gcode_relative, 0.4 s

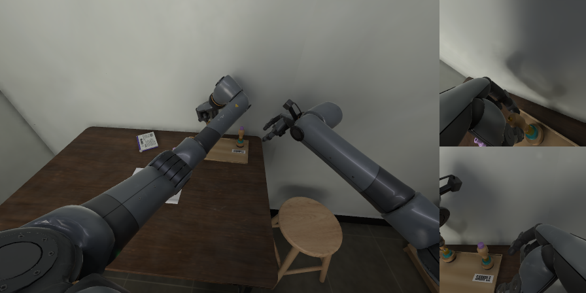R 699 52 142, -9 62 -78, 100 3 -8, 31, tips 17 13 124, 26 79 125, 6 44 75, -13 40 67. L 731 306 105, 0 0 -100, -28 -96 0, 9, tips 16 -28 123, 25 -63 125, 6 -45 63, -14 -43 56. Base. Head 21 41. Camera 129 30 553, 70 26 -66, 35 -94 0

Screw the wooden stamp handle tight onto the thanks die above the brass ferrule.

T1 G91 G1 X0.0 Y0.0 Z0.0 A0.0 B0.0 C0.0 S31.8
T2 G91 G1 X-0.8 Y0.3 Z-10.4 A0.0 B0.0 C0.0 S0.0
